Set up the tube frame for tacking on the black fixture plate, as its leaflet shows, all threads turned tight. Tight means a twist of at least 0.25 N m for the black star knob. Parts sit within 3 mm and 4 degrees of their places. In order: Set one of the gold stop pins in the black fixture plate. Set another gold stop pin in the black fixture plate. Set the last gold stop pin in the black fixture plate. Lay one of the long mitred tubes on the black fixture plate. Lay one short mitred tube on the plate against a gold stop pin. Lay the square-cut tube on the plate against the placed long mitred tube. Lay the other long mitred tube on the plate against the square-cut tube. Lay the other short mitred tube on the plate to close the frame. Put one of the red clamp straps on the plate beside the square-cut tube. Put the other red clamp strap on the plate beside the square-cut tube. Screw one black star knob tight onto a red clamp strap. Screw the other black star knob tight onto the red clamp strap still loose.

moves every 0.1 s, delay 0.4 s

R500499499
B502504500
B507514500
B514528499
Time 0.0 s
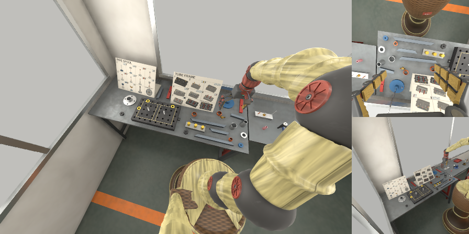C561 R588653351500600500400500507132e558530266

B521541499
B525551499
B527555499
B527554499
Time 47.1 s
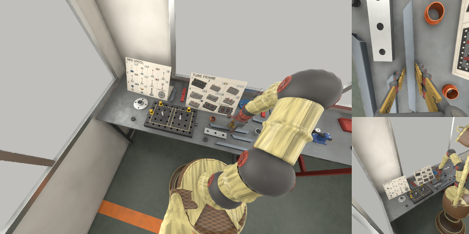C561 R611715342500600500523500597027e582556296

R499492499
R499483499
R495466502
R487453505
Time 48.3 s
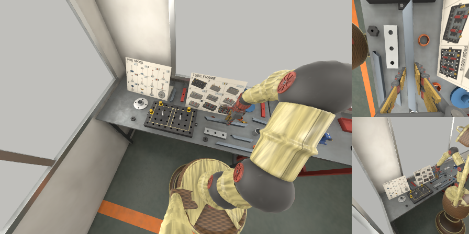C561 R595691348501600500523500597024e567542286

R432497524501501501500
R432497524
R432497525
R432498525
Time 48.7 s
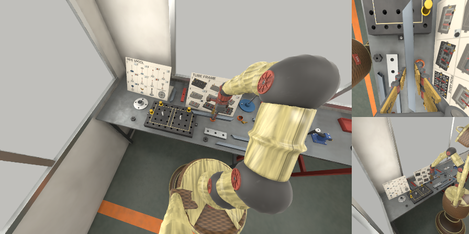C561 R568687358501600499524501597024e556541287

R432498525
R433499524
R437501523
R443504520501501501500
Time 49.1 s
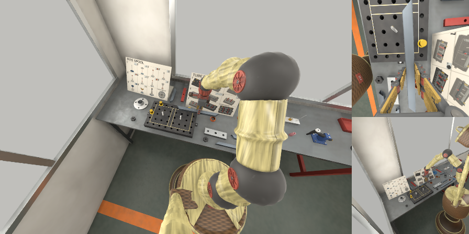C561 R541686368502600499525500597024e545544293

R454509516
R467512512
R482513506
R494510502
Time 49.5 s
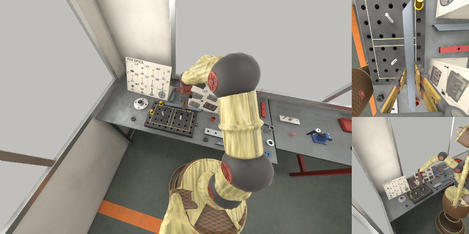C561 R514687377501600499525501597024e533549301

R500504499
hold
hold
hold
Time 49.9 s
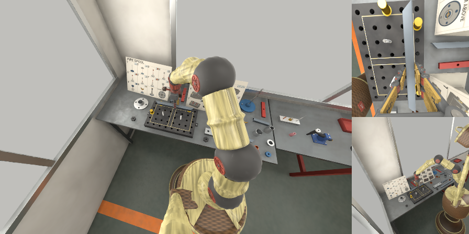C561 R500692382501600499526500597024e526555306

hold
R501497500500500501500
R501497499
R501497499
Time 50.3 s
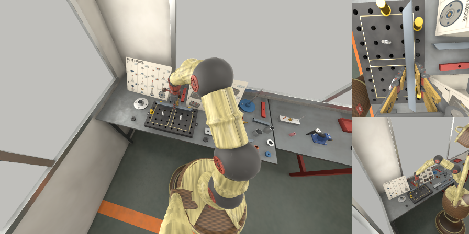C561 R500694383501600500526500597024e526556307

hold
hold
hold
hold
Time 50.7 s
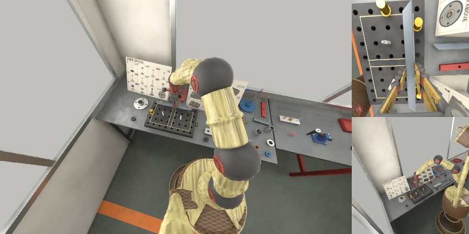C561 R500694383500600500526500597024e526556307

R502497498
hold
R502496499
hold
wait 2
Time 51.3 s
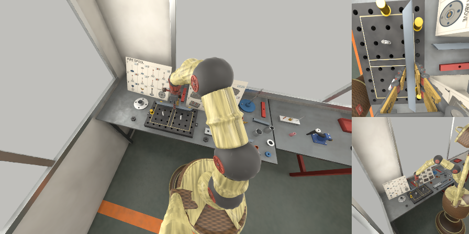C561 R500694383500600500526500597024e526556307

R500500499
R500504499
R500510499
R501513499
R501514499
